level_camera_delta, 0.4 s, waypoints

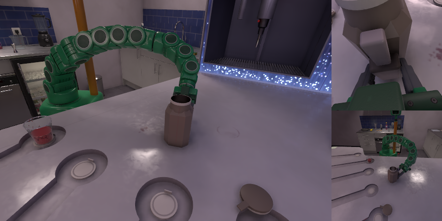R 76 357 583, -18 65 -74, -97 0 23, 52. Camera 1370, 2 49 87, 100 -4 0

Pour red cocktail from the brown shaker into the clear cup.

R499501499500501500521
